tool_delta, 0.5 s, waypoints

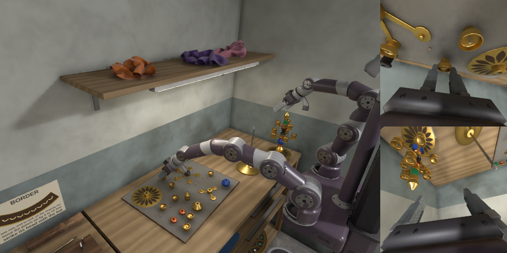R 538 465 1241, -34 79 51, -83 0 -55, 94. L -137 789 1033, -53 79 30, -50 0 -87, 30. Base. Camera 843, 1 43 90, 100 -2 0

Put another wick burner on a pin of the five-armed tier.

R500500500 L498424449508500510470
